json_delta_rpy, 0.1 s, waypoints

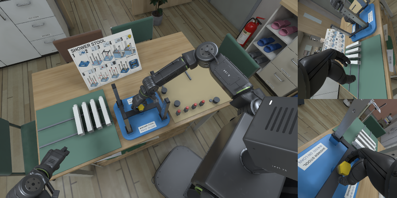R 523 -55 854, -9 -17 -98, 47 86 -19, 48, tips 13 9 104, 20 69 105, 6 70 106, -9 33 55, -18 32 49. L 579 389 992, 33 11 -94, -28 96 1, 35, tips 13 -16 105, 20 -63 106, 5 -63 106, -8 -34 56, -18 -33 50. Base. Camera 254 223 1683, 28 -37 -88, -78 -63 2

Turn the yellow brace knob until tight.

{"right": {"position": {"x": -1.0, "y": -0.3, "z": 0.2}, "rotation": {"roll": 1.3, "pitch": -0.3, "yaw": 58.3}, "grip": 0.47, "thumb": {"thumb_x": 0.0, "thumb_y": 4.5, "thumb_z": 0.0}, "index": {"index_x": 0.0, "index_y": -4.5, "index_z": 0.0}, "middle": {"middle_x": -1.0, "middle_y": -5.5, "middle_z": -1.0}, "ring": {"ring_x": 0.4, "ring_y": 0.2, "ring_z": -0.5}, "little": {"little_x": 0.1, "little_y": 0.5, "little_z": 0.9}}, "left": {"position": {"x": 0.2, "y": -0.6, "z": -0.1}, "rotation": {"roll": 0.1, "pitch": -0.1, "yaw": 0.1}, "thumb": {"thumb_x": -0.1, "thumb_y": -0.1, "thumb_z": 0.0}, "ring": {"ring_x": 0.0, "ring_y": 0.0, "ring_z": -0.2}, "little": {"little_x": 0.2, "little_y": -0.1, "little_z": -0.7}}}
